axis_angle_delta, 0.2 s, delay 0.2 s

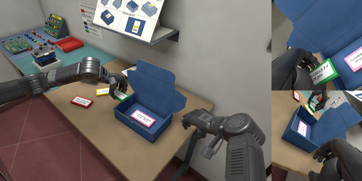R 582 -286 118, 22 16 -96, 22 95 21, 30, tips 15 25 124, 21 69 125, 4 70 125, -13 69 122, -28 72 109. L 561 81 115, 2 0 -100, -100 1 -2, 44, tips 15 -18 124, 21 -76 125, 4 -77 125, -13 -77 121, -27 -74 109. Base. Camera 167 -395 643, 56 52 -64, 66 -75 -3

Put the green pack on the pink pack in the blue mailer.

right gripper: 3.0; thumb: 0.0 0.0 0.0; index: 0.0 0.0 0.0; middle: 0.0 0.0 0.0; ring: 0.0 0.0 0.0; little: 0.0 0.0 0.0
left position: 1.6 -10.8 -0.3; rotation: -0.18 0.87 0.46 1.0; gripper: 2.9; thumb: 0.0 -1.3 -0.2; index: 0.0 0.7 -0.1; middle: 0.0 0.3 -0.1; ring: 0.0 0.2 -0.1; little: 0.0 0.0 0.0
base: 0.0 0.0 0.0
